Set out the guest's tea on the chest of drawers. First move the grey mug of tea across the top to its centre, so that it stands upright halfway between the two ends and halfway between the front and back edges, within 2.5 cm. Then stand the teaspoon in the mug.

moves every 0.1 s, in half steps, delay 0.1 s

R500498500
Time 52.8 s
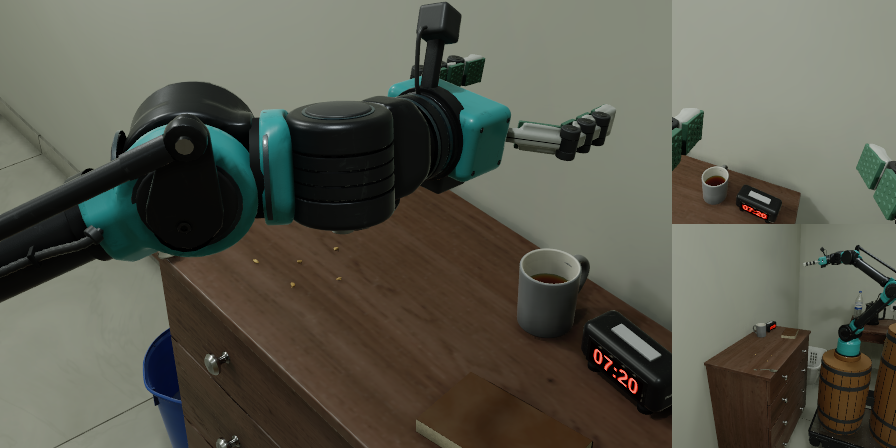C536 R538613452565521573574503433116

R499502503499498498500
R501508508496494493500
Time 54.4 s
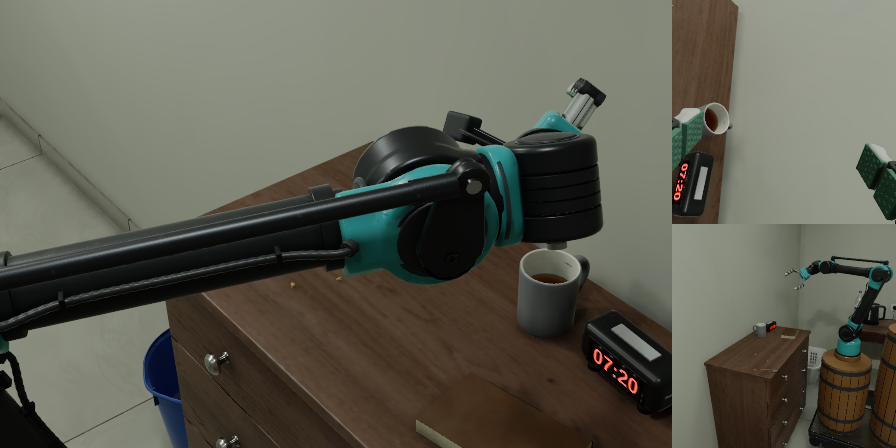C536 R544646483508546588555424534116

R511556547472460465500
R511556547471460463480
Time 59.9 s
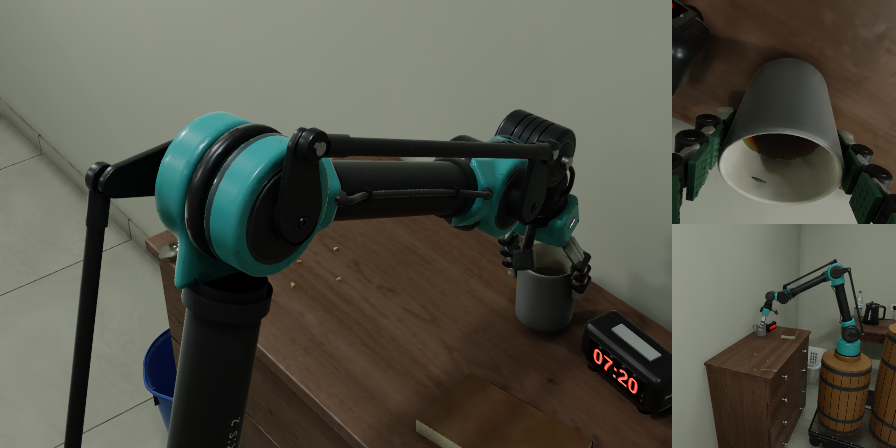C536 R560725533518595526417500556077

R438480509
R428490512
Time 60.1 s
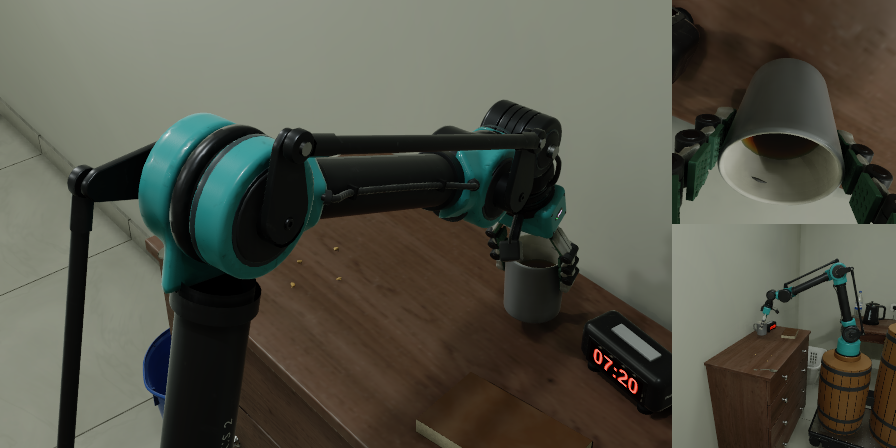C536 R554723535518595526417500556077

R426494511
R426494511
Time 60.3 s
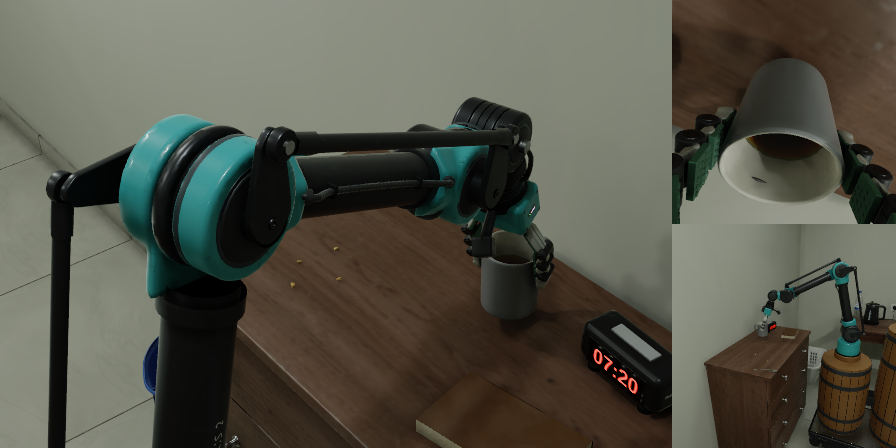C536 R546723536518595526417501556077

R424494512
R426496511
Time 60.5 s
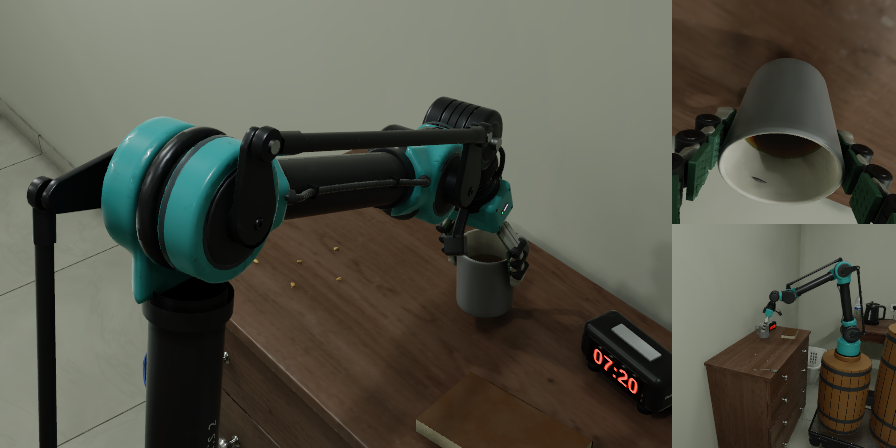C536 R537723537518595526417500556077

R428496510
R432502509
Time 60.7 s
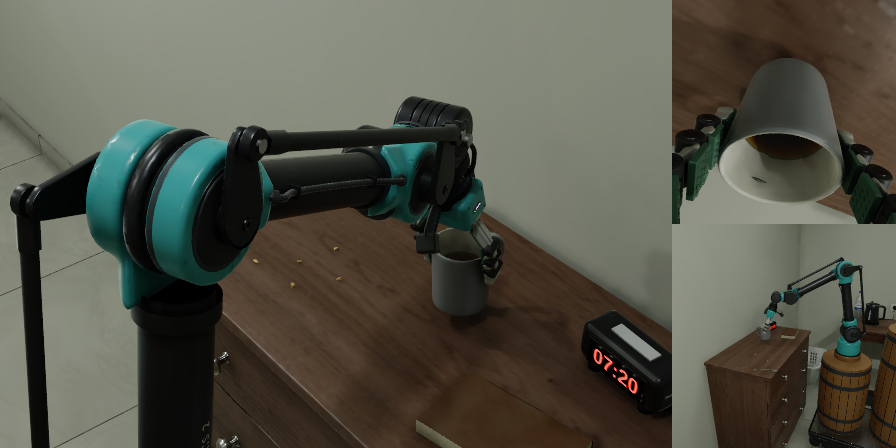C536 R529724539518595526417501556077

R442508508
R463516503
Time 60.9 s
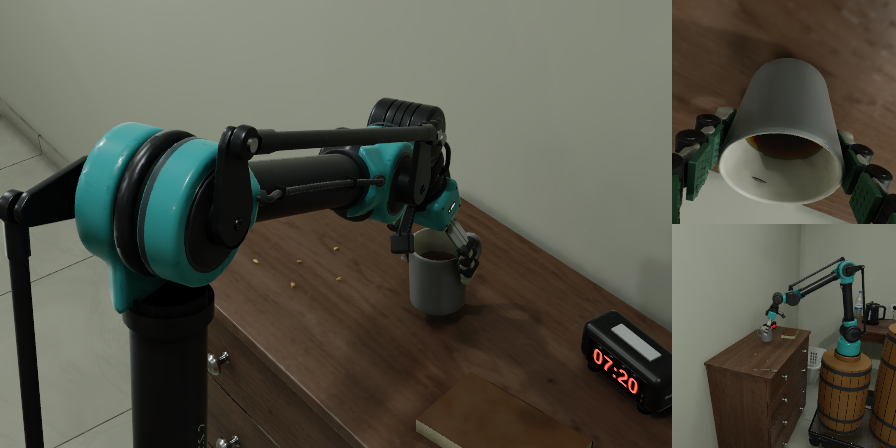C536 R523725540518595526417501556077

R485522500
R497518499
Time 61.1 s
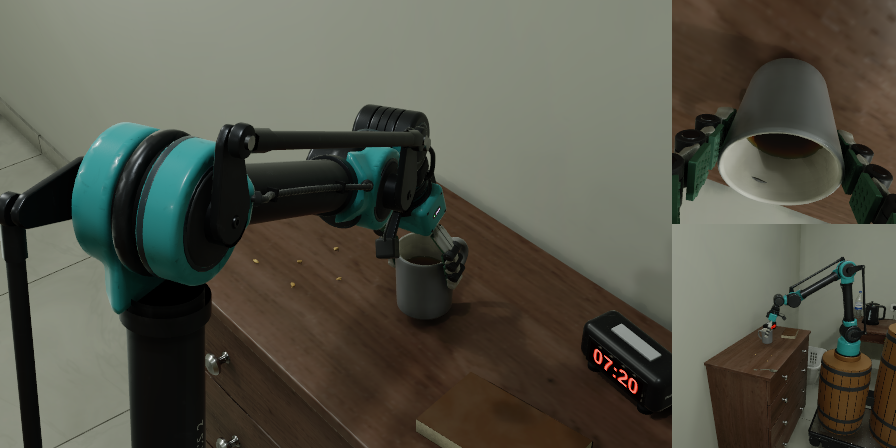C536 R521728540518595527417500556077

R499512498500500500525
hold
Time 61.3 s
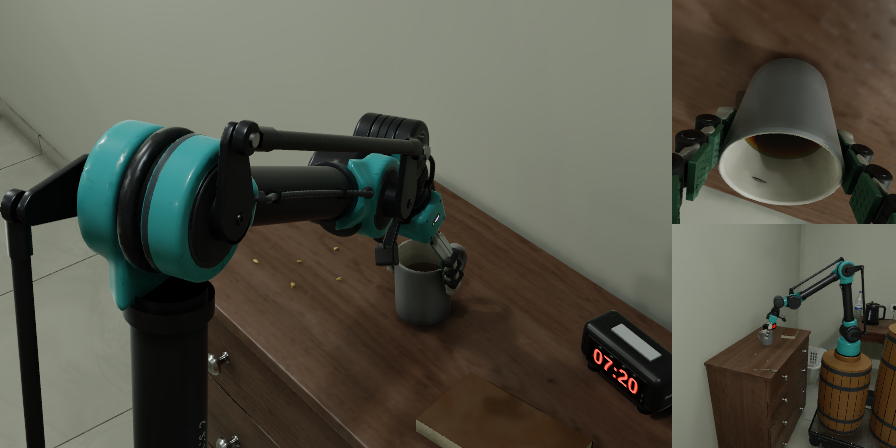C536 R521730540518595527417500556077

hold
hold
